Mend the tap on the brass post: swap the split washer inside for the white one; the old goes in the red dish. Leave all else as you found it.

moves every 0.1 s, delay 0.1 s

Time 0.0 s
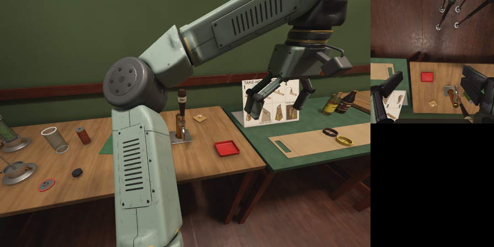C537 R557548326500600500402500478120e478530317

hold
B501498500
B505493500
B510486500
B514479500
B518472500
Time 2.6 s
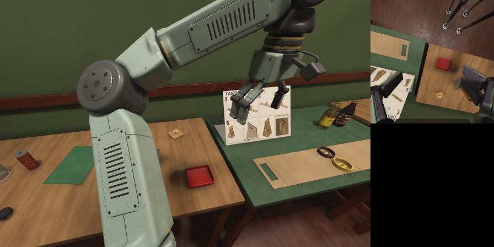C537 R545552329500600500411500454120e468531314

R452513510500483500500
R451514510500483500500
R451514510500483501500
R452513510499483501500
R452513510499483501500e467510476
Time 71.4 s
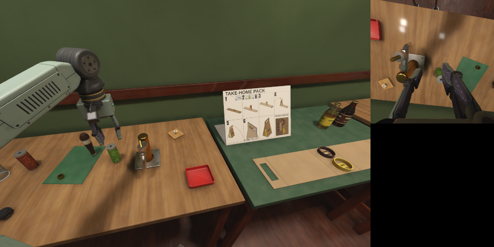C537 R437585346500600500404500470045e414550261

R547493504500514500500
R540499503500515500500
R529507502500515499500
R516514501500514499500
R507517501500514499500
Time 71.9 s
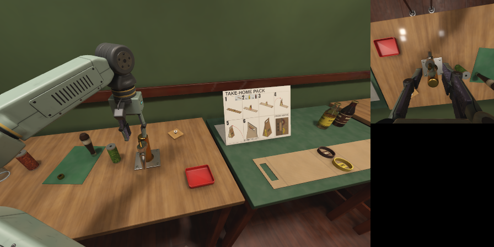C537 R458584347500600501400500497045e417547270

R502520500500514500500
R500524500500515500500
R500524500500515500500
R500521500500515500500
R500516500500512500500
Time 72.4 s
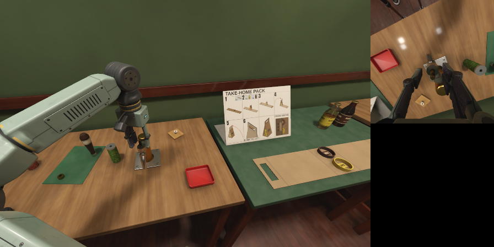C537 R459596347500600500403500524045e414556272

R500511500
R499506500500502500500
hold
R500500500
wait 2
R500500500500500500460
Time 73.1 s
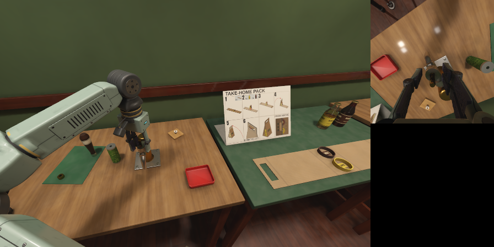C537 R459600347500600500405500532045e413560272

R500500500500500500460
R500500500500500500460
R500500500500500500460
hold
hold
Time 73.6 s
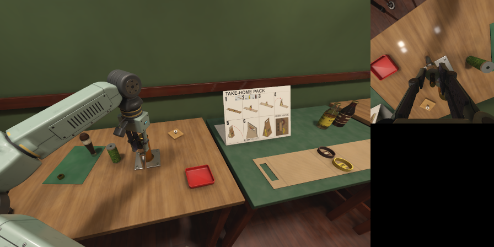C537 R459600347500600500405500532029e413560272

hold
hold
R500500500500497500500
R500500500500491500500
R500500500500483500500
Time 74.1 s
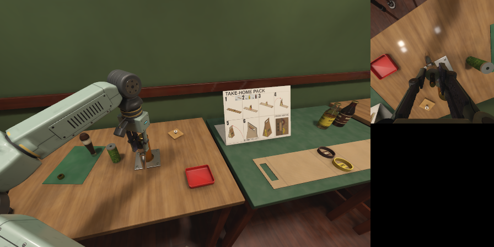C537 R459600347500600500404500529029e413560272

R500500500500475500500
R500500500500465500500e503485495
R500500500500455500500
R500500500500447500500
R500500500500443500500
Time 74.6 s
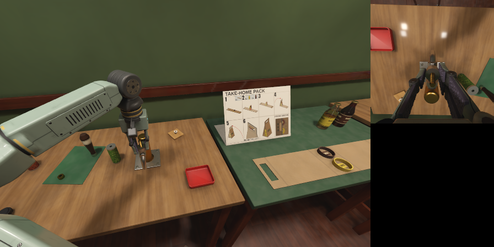C537 R459600347500600500405500468029e414554270

R500500500500444500500e503491497
R500500500500444500500
R500500500500444500500e500501500
R500500500500445500500e500500500
R500500500500444500500e498504501
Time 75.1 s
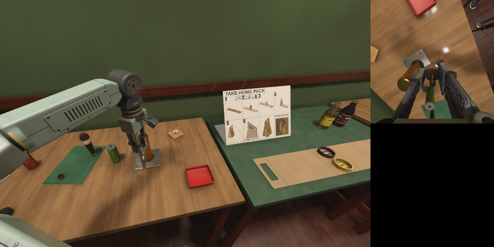C537 R459599347500600500478500403029e416548268

R500500500500444500500e500499499
R500500500500444500500e499502500
R500500500500443500500e501498499
R500500500500443500500e499502500
R500500500500444500500e500499499
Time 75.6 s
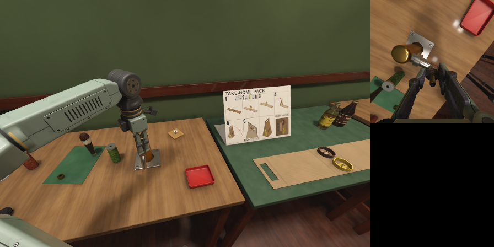C537 R459599347500600500572500430029e416548268

R500500500500444500500e499502501
R500500500500443500500e501498499
R500500500500444500500e499503500
R500500500500444500500e501499500
R501500500500443500500e499502501
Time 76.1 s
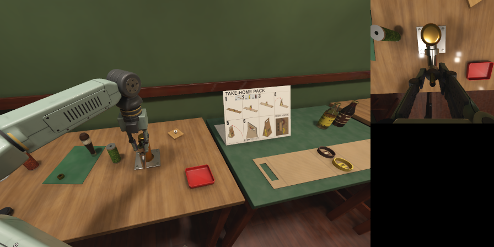C537 R458599347500600500597500525029e416549268

R501500500500443500500e501497500
R501500500500444500500e501497500
R501499500500444500500e502497501
R501499500500443500500e499504502
R501499500500444500500e501499501
